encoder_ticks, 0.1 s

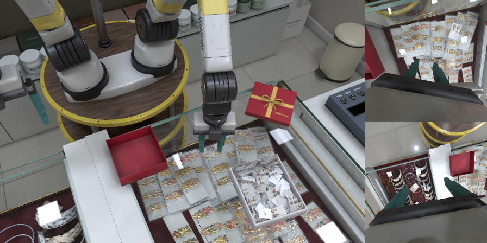R joints 2 2 -13 89 -9 87 -14, 469 -319 290, 0 0 -100, 0 100 0, 110. L joints 2 23 9 111 -17 49 -6, 544 132 24, 0 0 -100, 41 91 0, 42. Camera 1000 -177 861, -55 26 -79, 42 91 0
2069,2067,1906,3056,1951,3043,1886,110,2071,2306,2154,3314,1856,2601,1980,42

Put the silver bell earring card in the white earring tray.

2069,2067,1906,3056,1951,3043,1886,110,2069,2310,2148,3314,1856,2596,1995,42
